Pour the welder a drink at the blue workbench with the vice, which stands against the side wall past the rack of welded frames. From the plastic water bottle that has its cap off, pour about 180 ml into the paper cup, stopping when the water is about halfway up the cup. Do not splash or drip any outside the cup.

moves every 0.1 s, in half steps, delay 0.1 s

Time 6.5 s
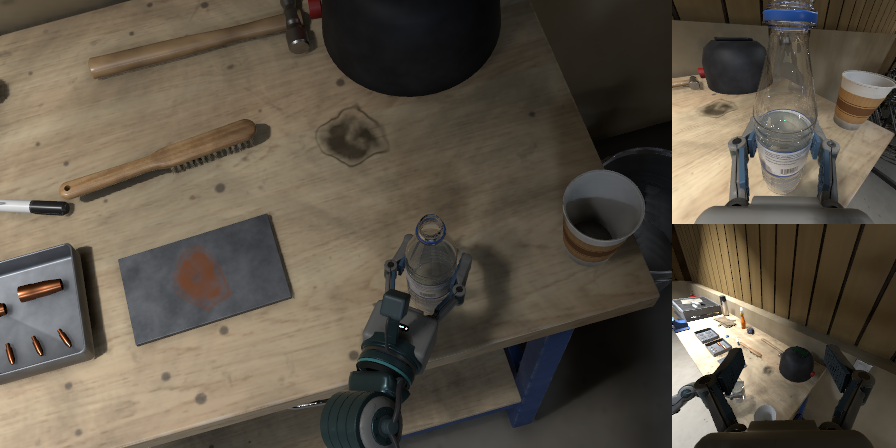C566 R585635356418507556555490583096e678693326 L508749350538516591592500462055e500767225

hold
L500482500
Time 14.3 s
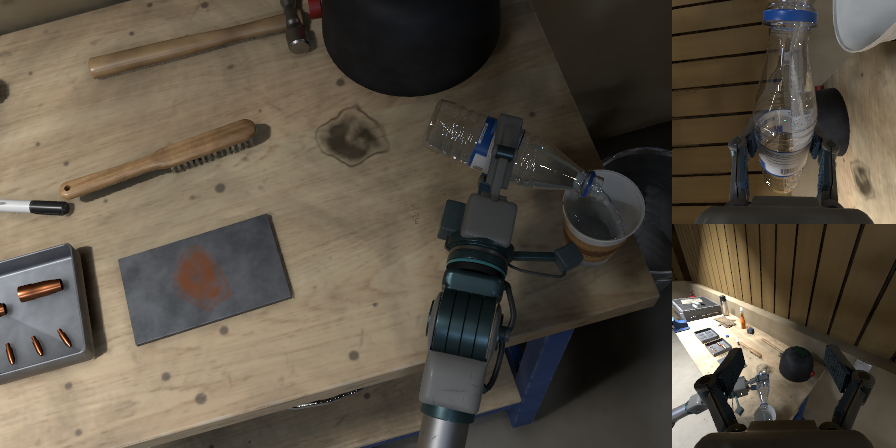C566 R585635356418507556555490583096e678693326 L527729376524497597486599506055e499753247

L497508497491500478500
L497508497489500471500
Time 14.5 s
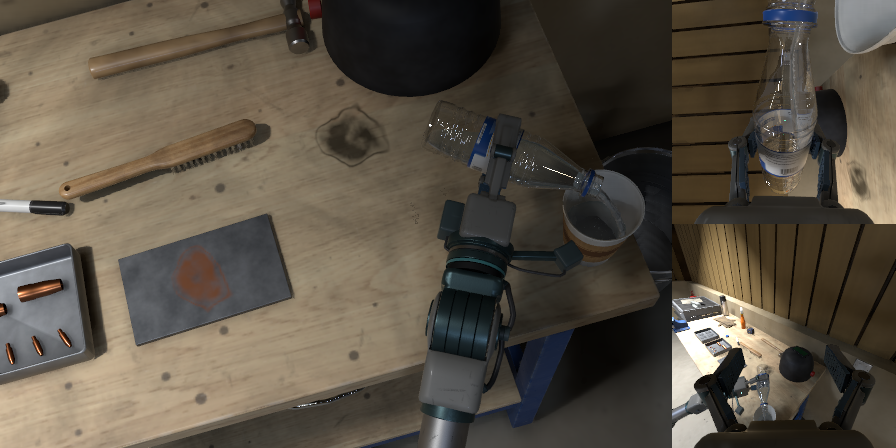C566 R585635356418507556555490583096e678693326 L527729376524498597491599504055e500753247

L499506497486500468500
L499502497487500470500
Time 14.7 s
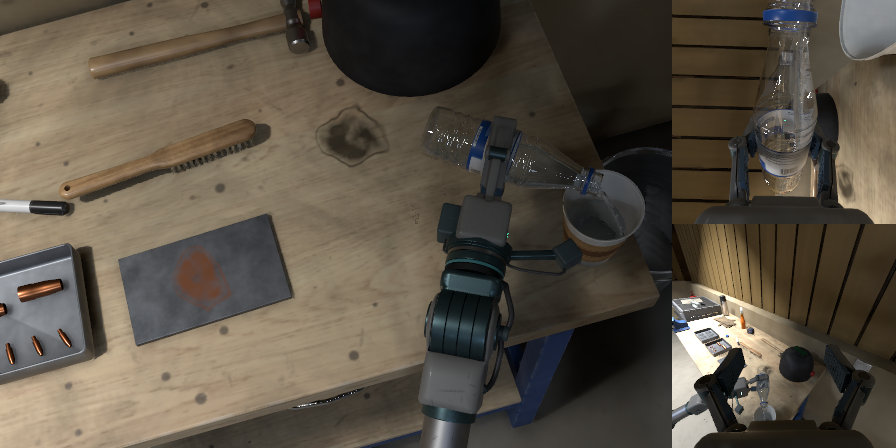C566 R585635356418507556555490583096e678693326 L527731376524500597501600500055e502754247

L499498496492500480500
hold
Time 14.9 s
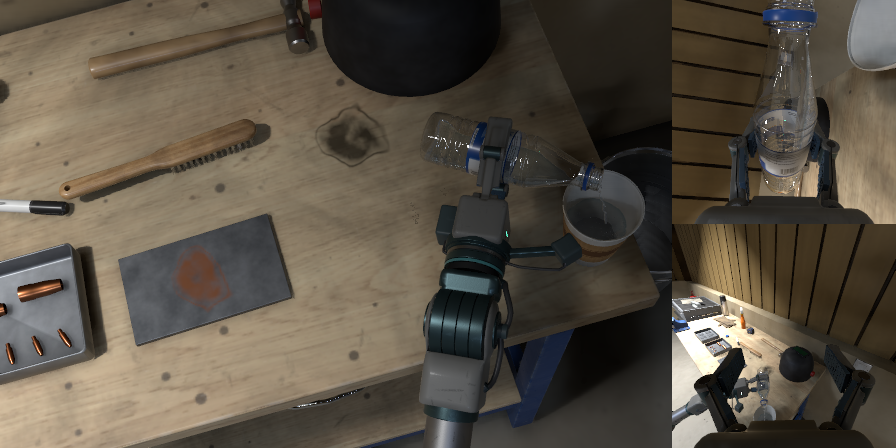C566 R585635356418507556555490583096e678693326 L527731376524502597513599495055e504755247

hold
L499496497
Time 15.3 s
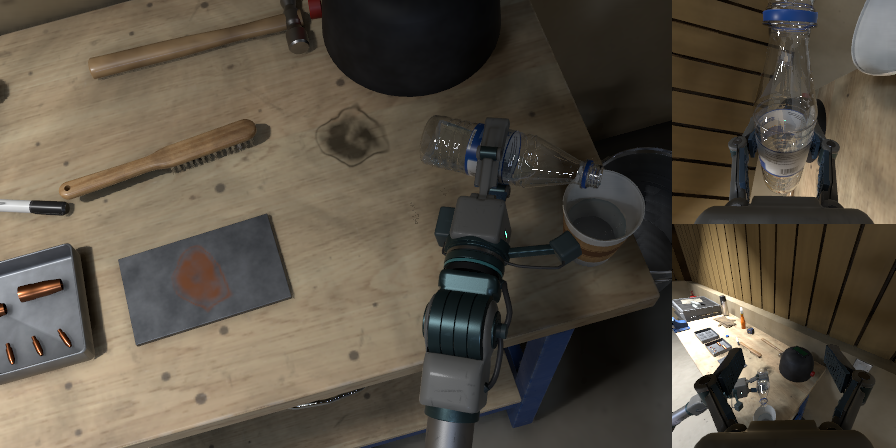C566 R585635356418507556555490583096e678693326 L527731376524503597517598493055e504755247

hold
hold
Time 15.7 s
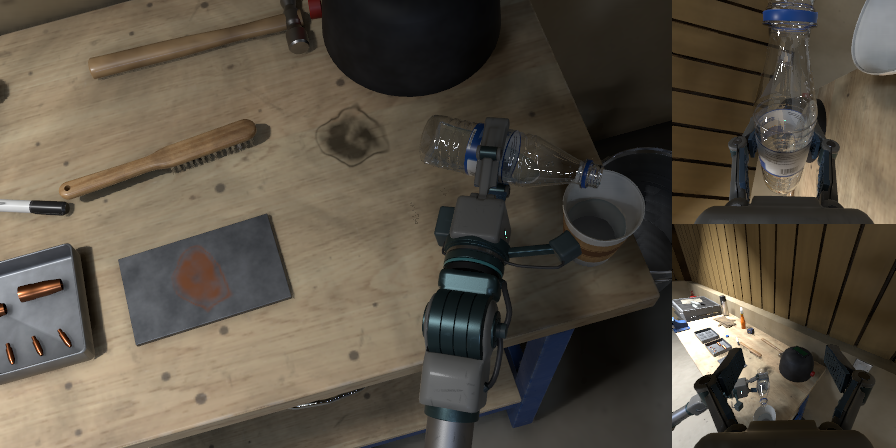C566 R585635356418507556555490583096e678693326 L527731376524503597516598493055e504755247

hold
hold
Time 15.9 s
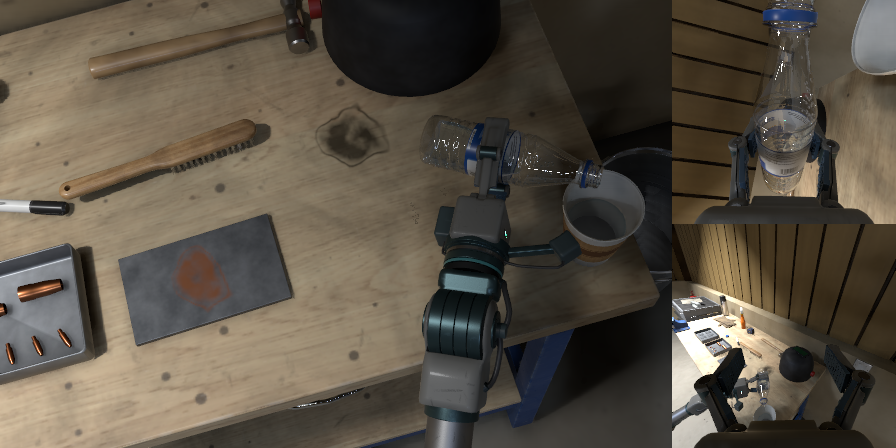C566 R585635356418507556555490583096e678693326 L527731376524503597516598493055e504755247

hold
hold
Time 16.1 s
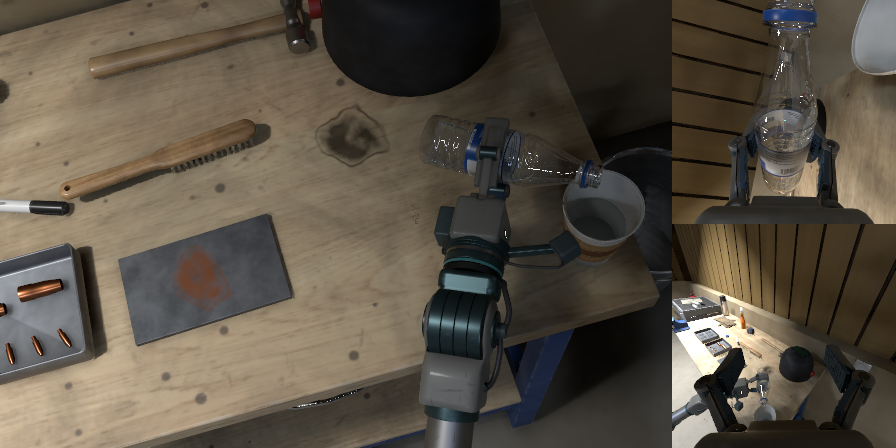C566 R585635356418507556555490583096e678693326 L527731376524503597516598493055e504755247

L498496495498500495500
L494496494494500487500
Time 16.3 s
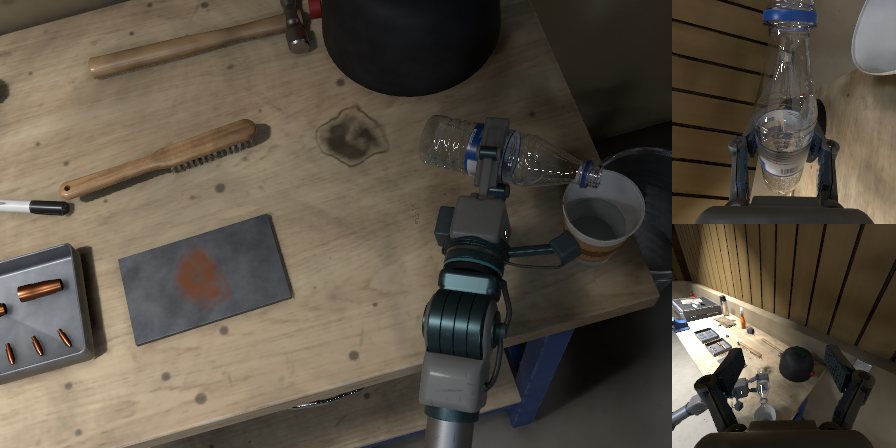C566 R585635356418507556555490583096e678693326 L527731376524503597516598493055e504755247

L490496492491500478500
L487496489488500473500
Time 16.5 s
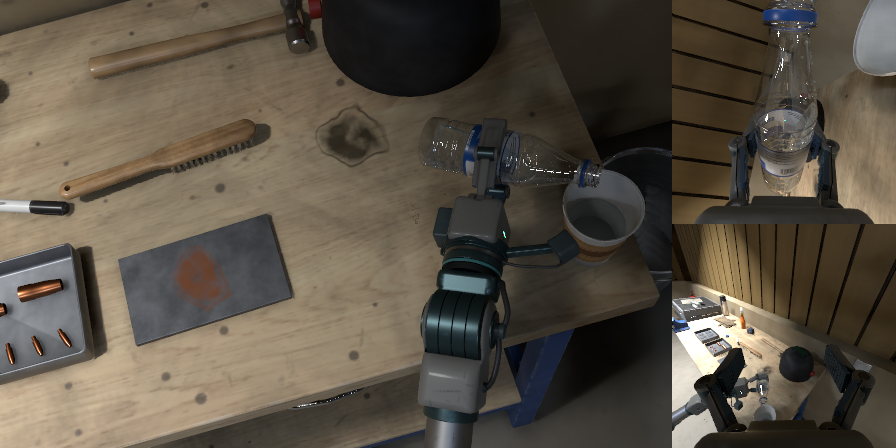C566 R585635356418507556555490583096e678693326 L526731376524504597521597491055e505755247

L486496486487500470500
L484496484488500468500
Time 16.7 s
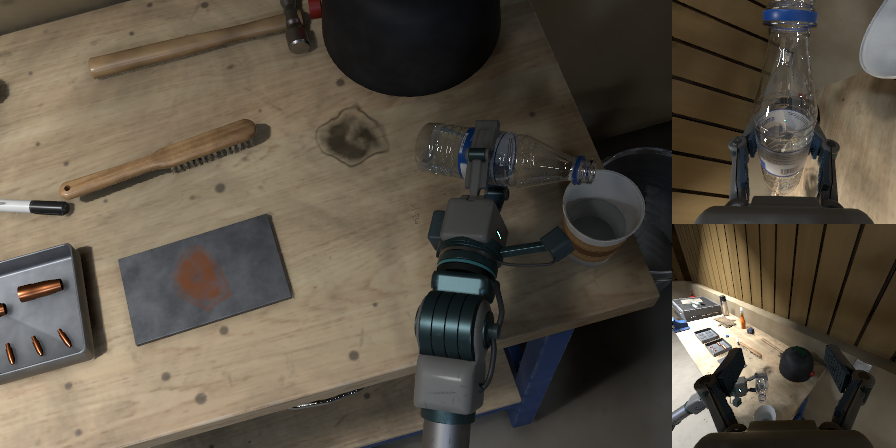C566 R585635356418507556555490583096e678693326 L525732375524505597531594487055e506756246

L483496483487500466500
L481496483486500468500
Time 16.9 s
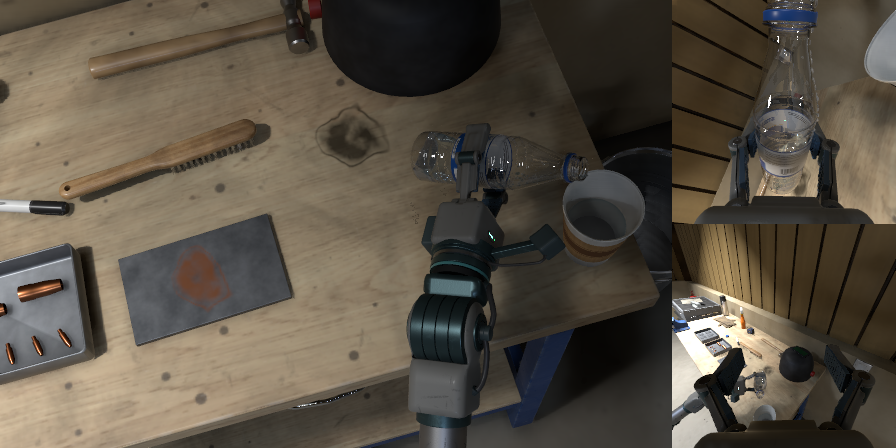C566 R585635356418507556555490583096e678693326 L523731373525507596542589482055e507757246

L482496479486500468500
L483496477487498466500
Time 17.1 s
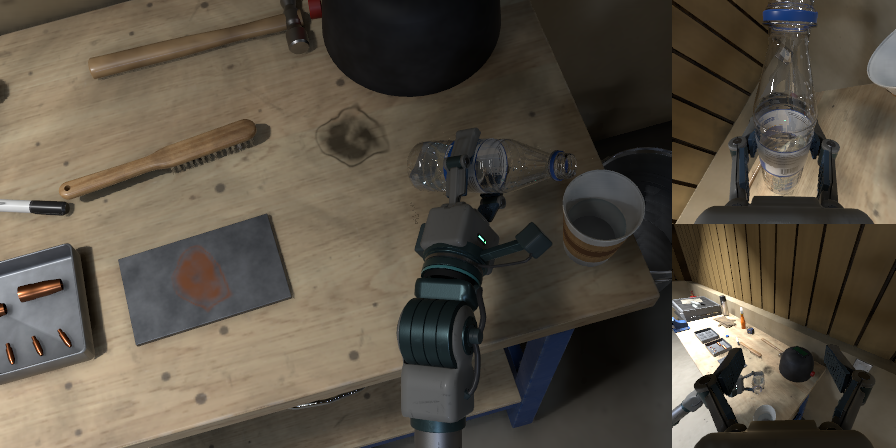C566 R585635356418507556555490583096e678693326 L521731372526509596553582478055e507757245

L483496477487500466500e518508498
L483498477486500468500
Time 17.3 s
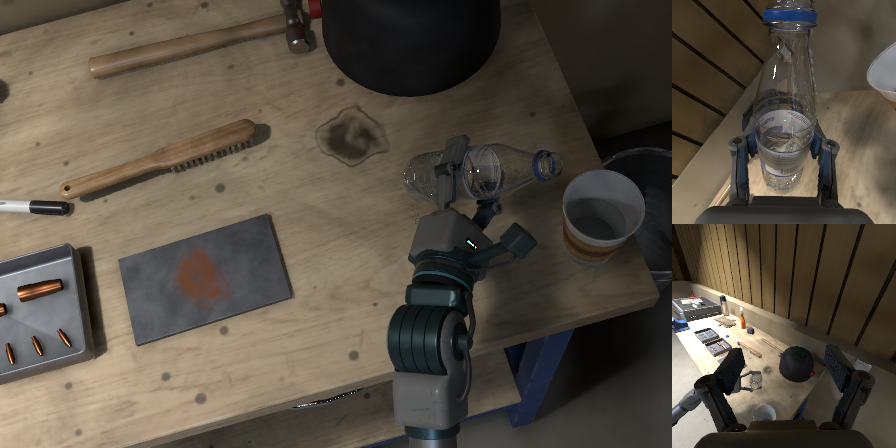C566 R585635356418507556555490583096e678693326 L519731370527511596563573474055e508759244

L483498475486500468500
L482498473487500466500
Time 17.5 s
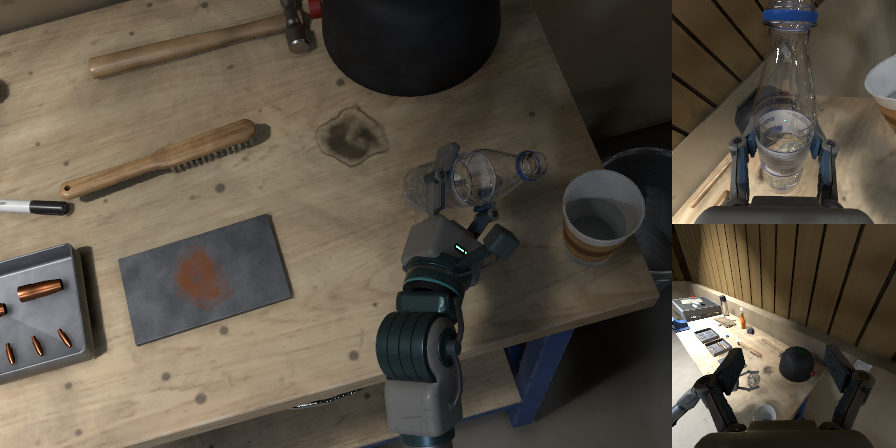C566 R585635356418507556555490583096e679692326 L517732367529512595572563470055e510760243

L483502471487500466500
L483502471486500468500
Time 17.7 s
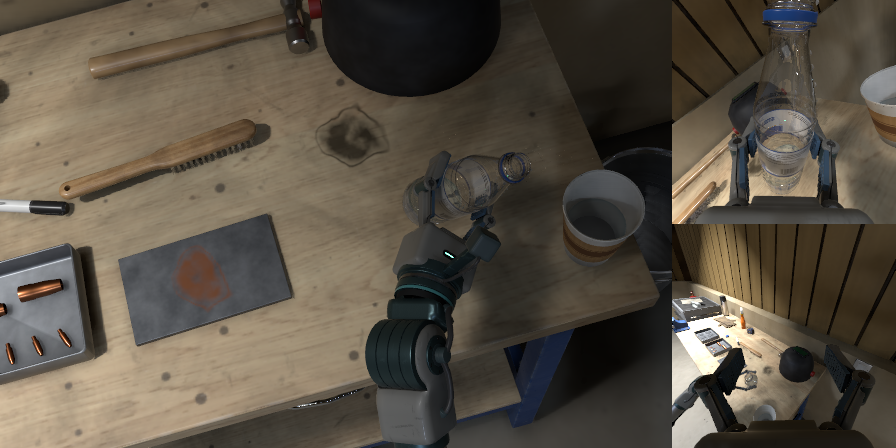C566 R585635356418507556555490583096e679692326 L515732365530513594579551467055e511761242

L483504469486500468500
L484508467487500466500
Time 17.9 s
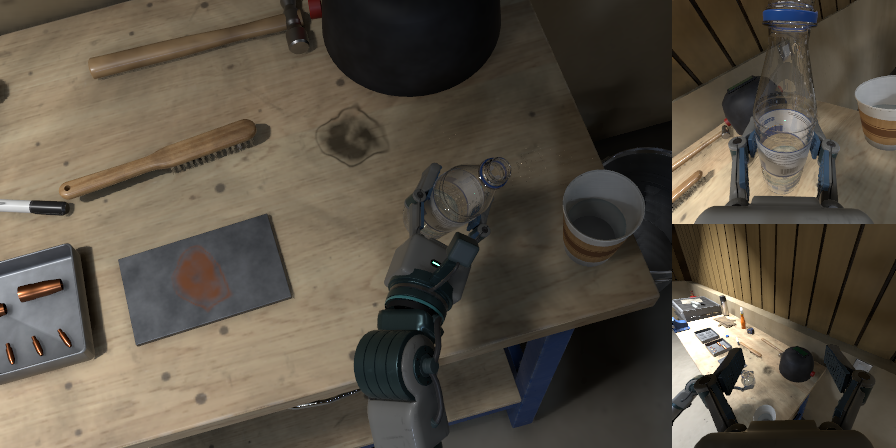C566 R585635356418507556555490583096e678692326 L514732362532514594585539465055e512762241

L483514464487500466500
L483520464486500468500e514512484
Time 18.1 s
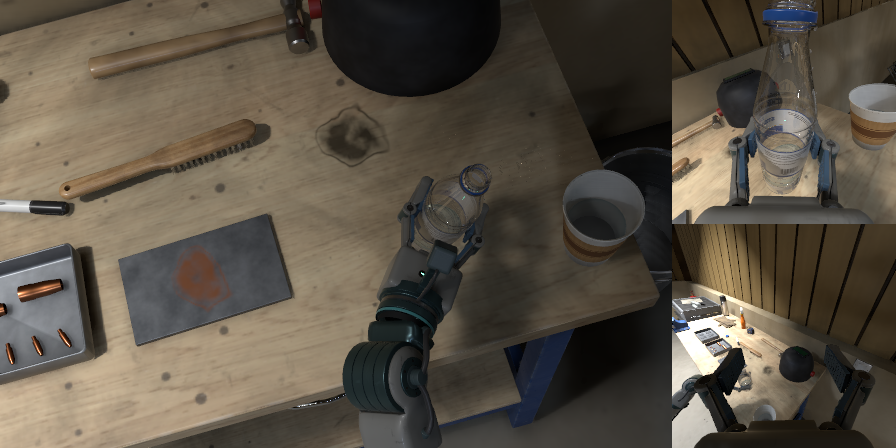C566 R585635356418507556555490583096e678693326 L512734358534515593589526463055e512763239

L483532464488500473500e516514478
L487544466491500478500
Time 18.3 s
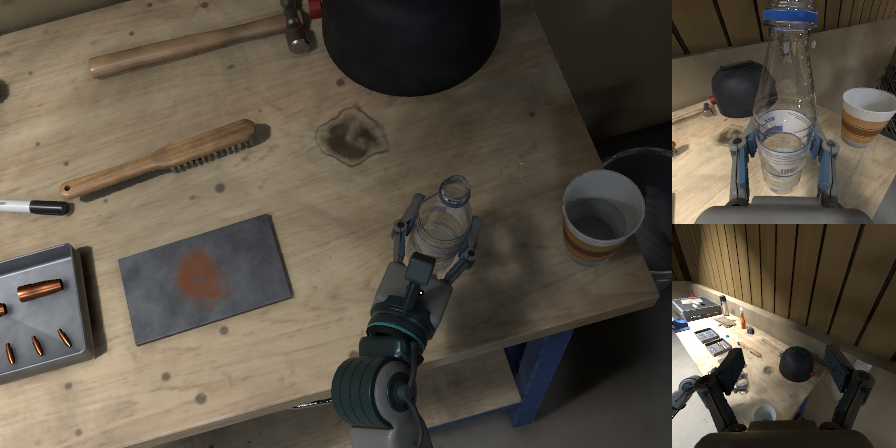C566 R585635356418507556555490583096e678693326 L510736355536516592592512462055e514765237

L490548475495500485500
L495542485
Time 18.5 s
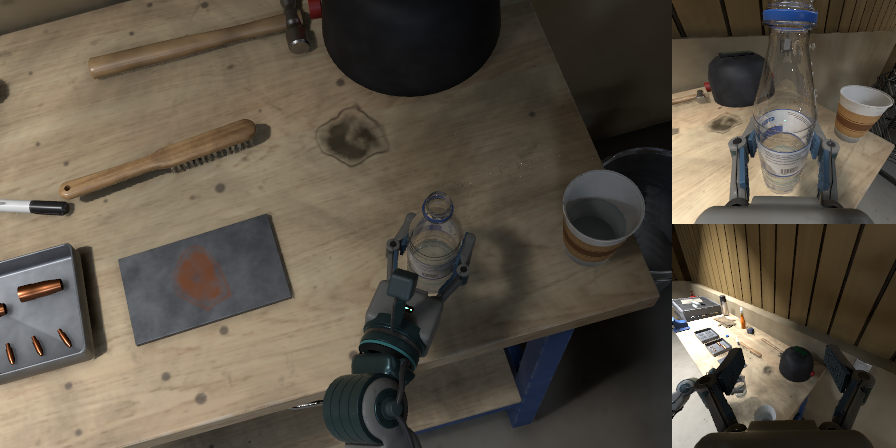C566 R585635356418507556555490583096e678693327 L508741351537516592593503462055e515767234

L496530492
L499518496
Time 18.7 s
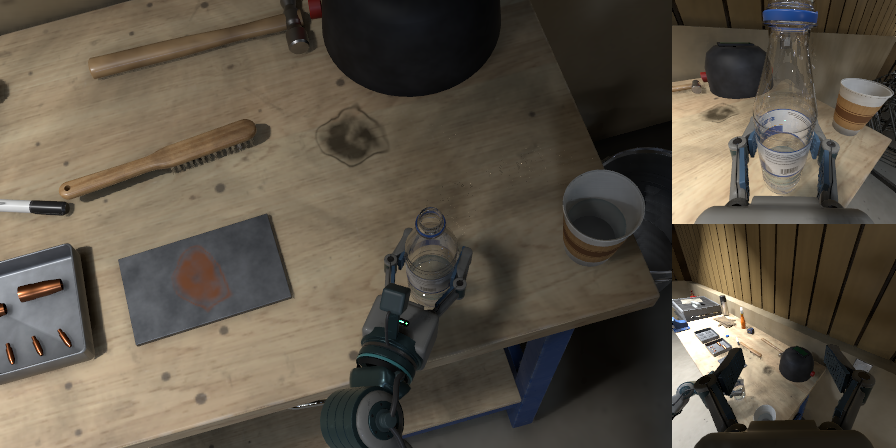C566 R585635356418507556555490583096e678693327 L508746350538516591593500462055e516768231

L499508497
hold
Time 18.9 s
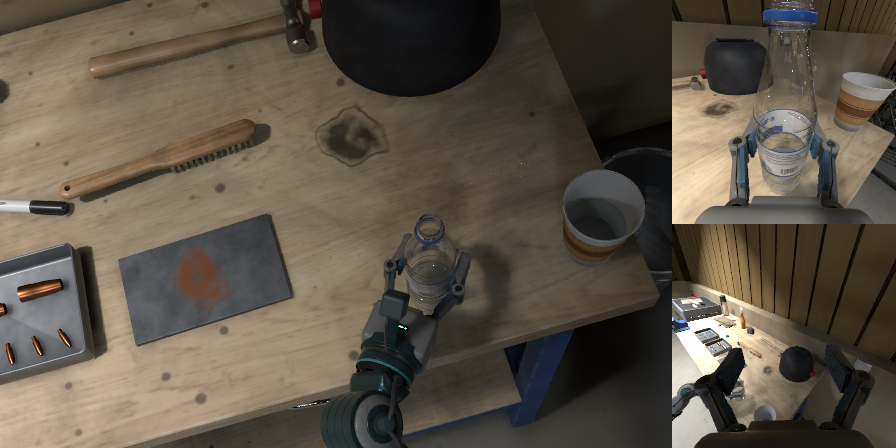C566 R585635356418507556555490583096e678693327 L508749350538516591593500462055e516768230

hold
hold
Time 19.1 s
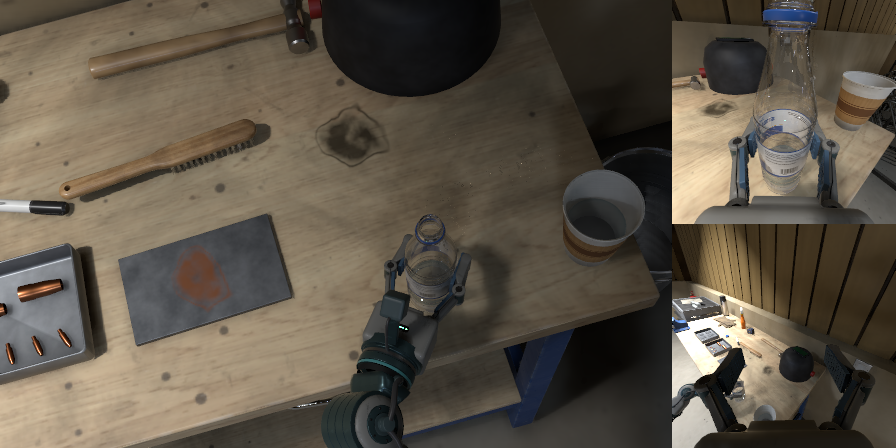C566 R585635356418507556555490583096e678693327 L508749350538515591593500462055e516768230

hold
L499500497500500500540
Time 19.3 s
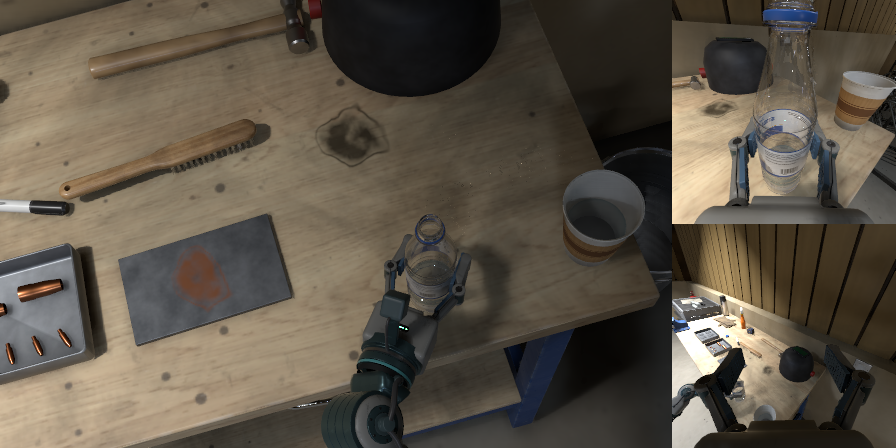C566 R585635356418507556555490583096e678693327 L508749350538516591593500462055e516768230

L499500497500500500540
L499498497500500500539
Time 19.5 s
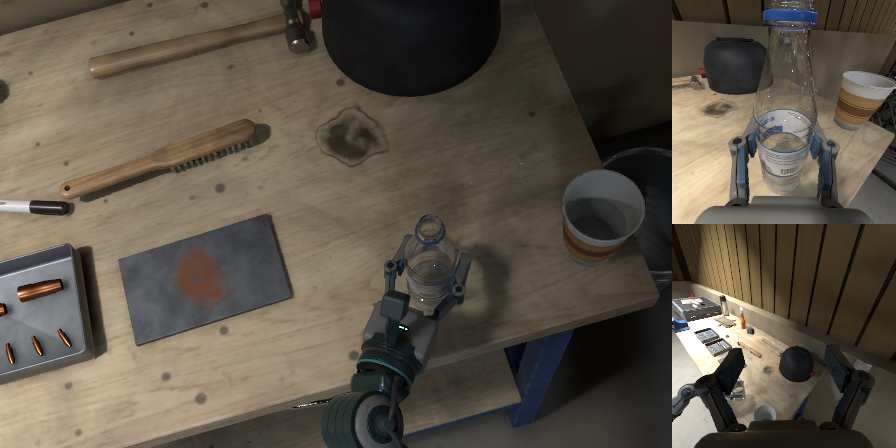C566 R585635356418507556555490583096e678693327 L508749350538516591593500462057e516768230

hold
hold
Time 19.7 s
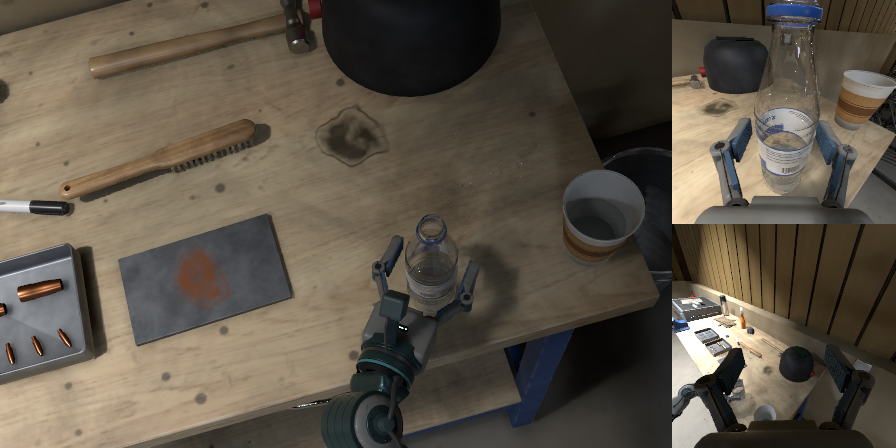C566 R585635356418507556555490583096e678693327 L508750350538516591593500462088e516769230

hold
L498496493
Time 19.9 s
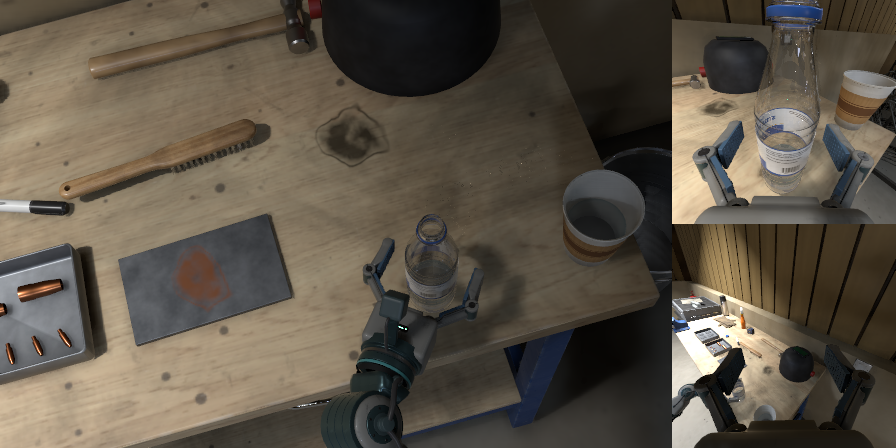C566 R585635356418507556555490583096e678693327 L508749350538516591593500462096e516769230

L493494478
L485494459
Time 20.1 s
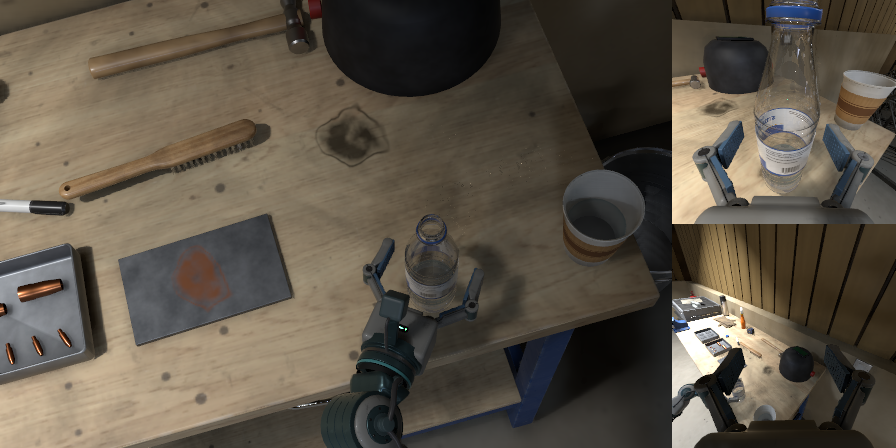C566 R585635356418507556555490583096e678693327 L508749349538516591593500462096e516769230

L476490436e494516462
L468486421e491518454
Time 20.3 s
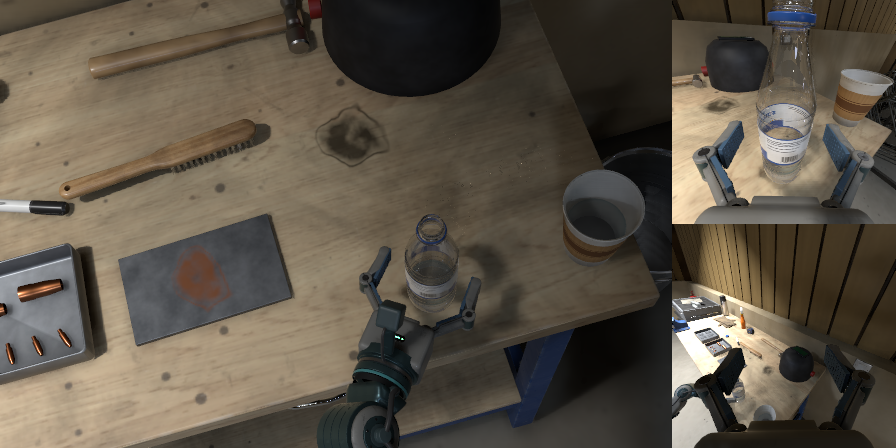C566 R585635356418507556555490583096e678693327 L506749346537516591593500462096e515770227

L466468416e482514454
L467452419e475508462
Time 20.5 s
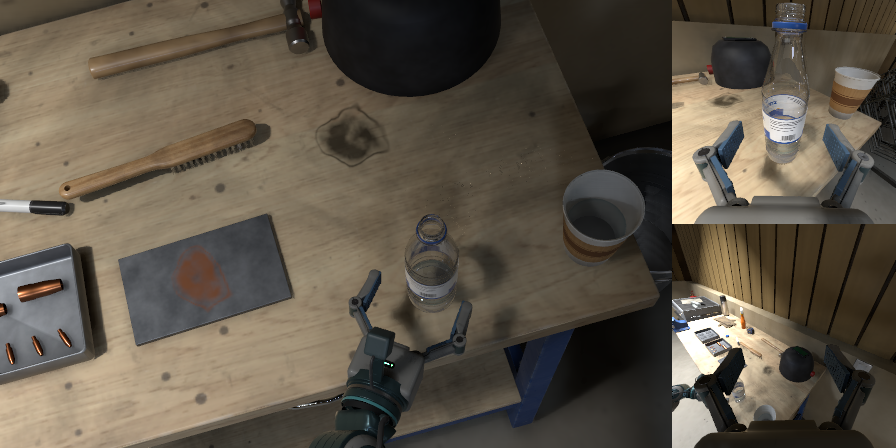C566 R585635356417507556555490583096e678693326 L503748337537516591593500462096e514772221

L473446433502502501500e474502476
L481446451
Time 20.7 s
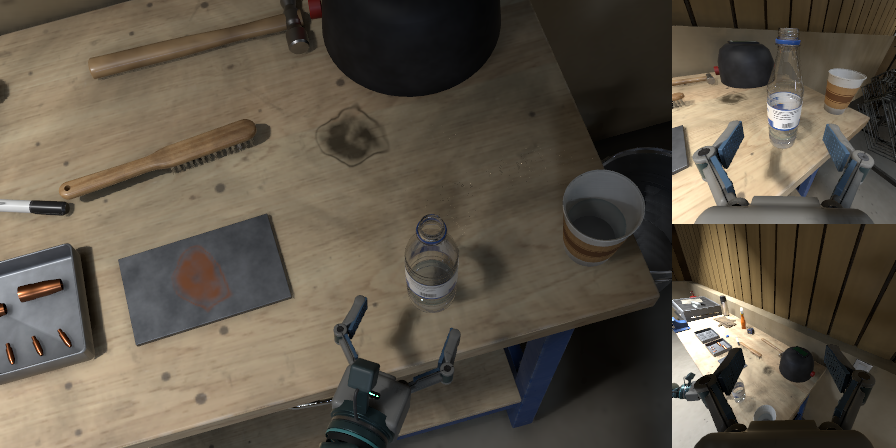C566 R585635356417507556555490583096e678693326 L500745331537516592593500463096e512773216

L488456468
L492468480
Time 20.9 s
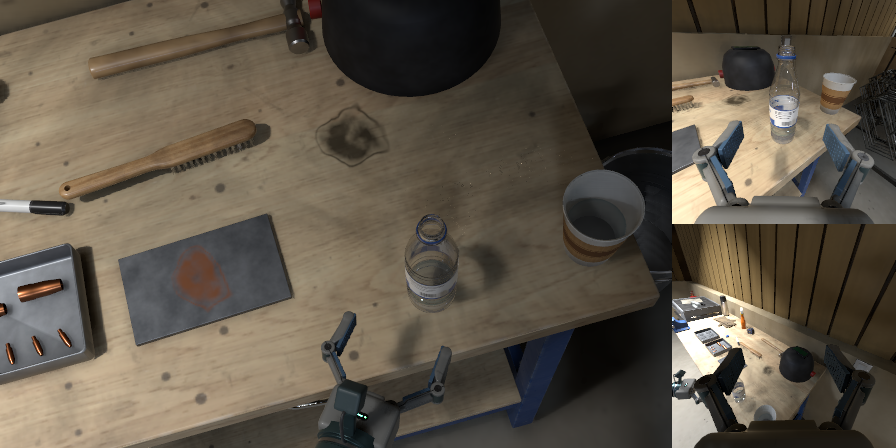C566 R585635356418507556555490583096e678693326 L497738323537515591593500462096e509773215

L498482489
hold
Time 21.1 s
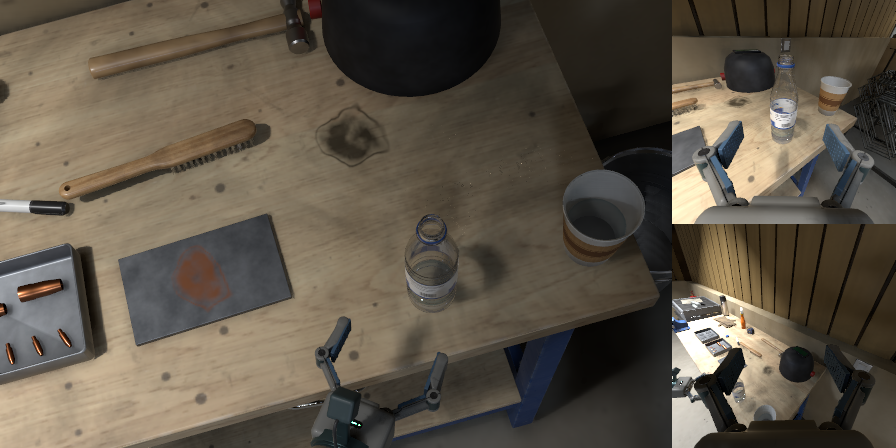C566 R585635356418507556555490583096e678693326 L496735321537516591593500462096e507773214

L499496497500500500500
hold
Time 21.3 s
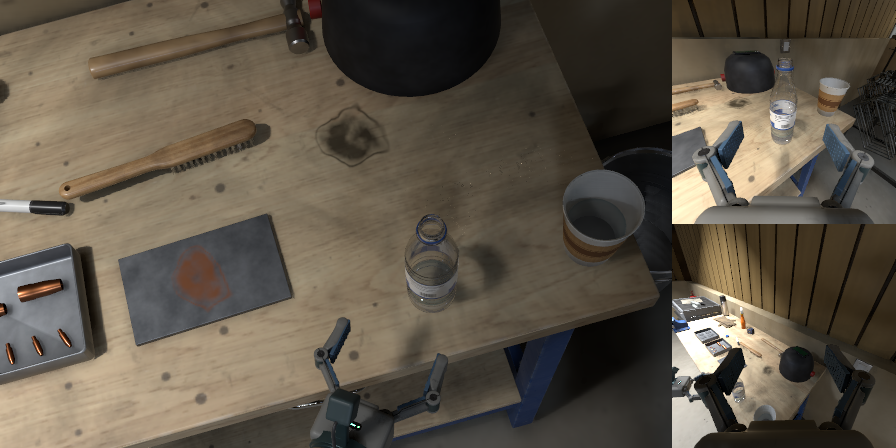C566 R585635356418507556555490583096e678693326 L496734321538515591592500462096e507773214

hold
hold
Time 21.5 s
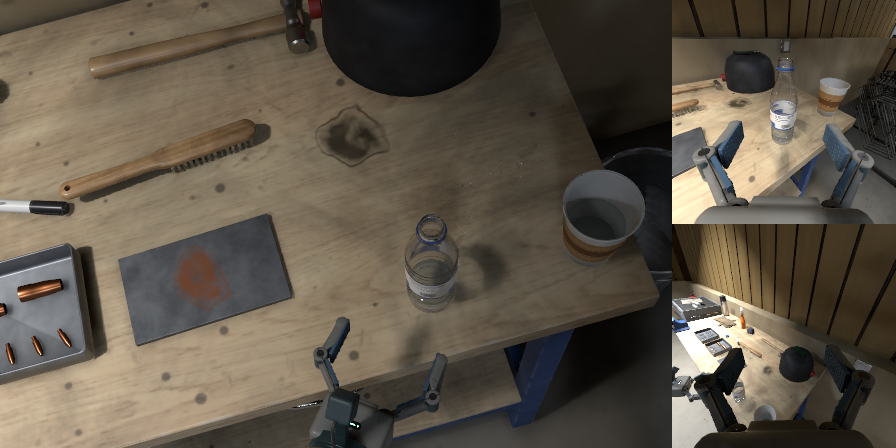C566 R585635356418507556555490583096e678693327 L496734321537516591593500462096e507773215

hold
hold
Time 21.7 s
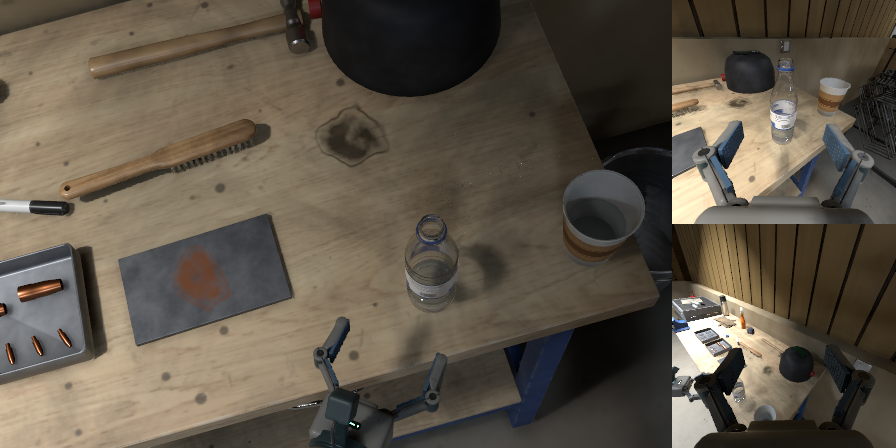C566 R585635356418507556555490583096e678693327 L496734321537516591593500462096e507773215

hold
hold
